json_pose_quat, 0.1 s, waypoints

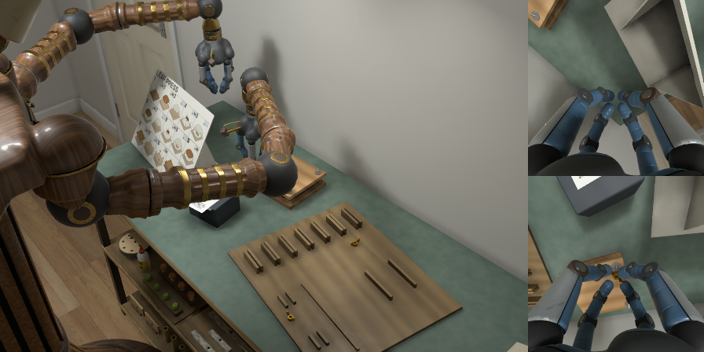R 735 -5 112, 0 0 -100, 85 53 0, 29, tips 0 -24 179, 19 0 176, 0 25 179, -20 0 177. L 804 284 238, 0 0 -100, -100 -8 0, 16, tips 0 18 179, 18 0 179, 0 -18 178, -18 0 179. Base. Camera -195 -1207 1193, 49 63 -60, 76 -65 -5
{"right": {"position": [0.735, -0.005, 0.112], "rotation": [0.002, -0.484, -0.875, -0.001], "gripper": 0.029, "thumb": [0.000, -0.024, 0.179], "index": [0.019, 0.000, 0.176], "middle": [0.000, 0.025, 0.179], "ring": [-0.020, 0.000, 0.177]}, "left": {"position": [0.804, 0.284, 0.238], "rotation": [0.002, 0.736, -0.677, 0.001], "gripper": 0.016, "thumb": [0.000, 0.018, 0.179], "index": [0.018, 0.000, 0.179], "middle": [0.000, -0.018, 0.178], "ring": [-0.018, 0.000, 0.179]}, "base": [0.000, 0.000, 0.000]}

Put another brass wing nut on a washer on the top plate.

{"right": {"rotation": [0.003, -0.484, -0.875, -0.002], "gripper": 0.015, "thumb": [0.000, -0.020, 0.177], "index": [0.018, 0.000, 0.176], "middle": [0.000, 0.020, 0.176], "ring": [-0.020, 0.000, 0.176]}, "left": {"rotation": [0.001, 0.731, -0.682, 0.002]}, "base": [0.000, -0.001, 0.000]}
